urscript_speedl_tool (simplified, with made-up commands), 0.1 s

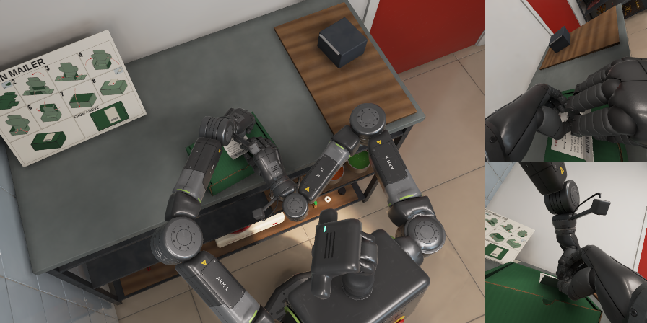R -38 1215 582, -55 53 65, -13 -82 56, 16, tips 15 31 124, 21 62 125, 4 62 125, -13 62 122, -27 65 109. L -47 1238 646, -3 100 3, -52 1 -86, 20, tips 16 -32 123, 21 -67 125, 4 -67 124, -12 -70 121, -28 -72 109. Base. Camera 2191, -4 91 41, 100 4 0

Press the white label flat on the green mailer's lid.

right: speedl(in_tool([0.005, -0.001, -0.001, 0.00, 0.00, 0.00]), a=5)
right: rq_move(212)
right: set_thumb([0.000, 0.000, 0.000])
right: set_index([0.000, 0.000, 0.000])
right: set_middle([0.000, 0.000, 0.000])
right: set_ring([0.000, 0.000, 0.000])
right: set_little([0.000, 0.000, 0.000])
left: speedl(in_tool([-0.001, 0.004, 0.000, 0.00, 0.00, 0.00]), a=5)
left: rq_move(176)
left: set_thumb([0.000, 0.000, 0.000])
left: set_index([0.010, -0.011, 0.005])
left: set_middle([0.000, 0.000, 0.000])
left: set_ring([0.000, 0.000, 0.000])
left: set_little([0.000, 0.000, 0.000])
set_base([0.000, 0.000, 0.00])
